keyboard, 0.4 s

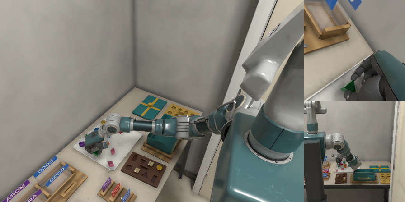R -251 796 575, 0 100 0, -100 0 4, 11, tips 15 28 124, 16 65 125, 6 44 70, -10 40 63, -21 40 57. Base. Camera 1628, 2 63 78, 100 -4 0

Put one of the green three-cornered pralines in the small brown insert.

> d63 r26 s8 e13 x11 middle 0 0 -3 ring 0 1 -2 little -1 0 -2
